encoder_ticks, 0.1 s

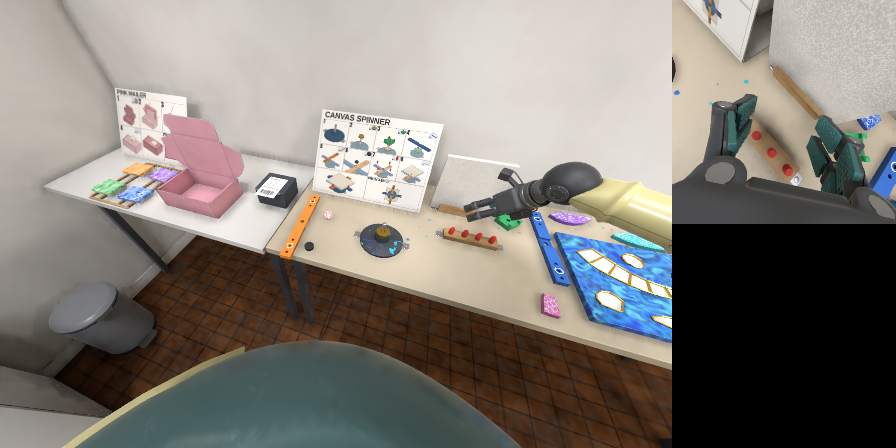R joints 98 45 83 110 83 54 22, 784 -50 107, 38 41 -83, 73 -68 -1, 76. Torso joints 547. Base. Camera 118 43 576, 58 38 -72, 55 -84 0
3163,2560,2988,3305,2988,2663,2303,76,547,0,0,2048

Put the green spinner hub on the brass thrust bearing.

3147,2582,2992,3240,3060,2643,2150,76,547,0,0,2048
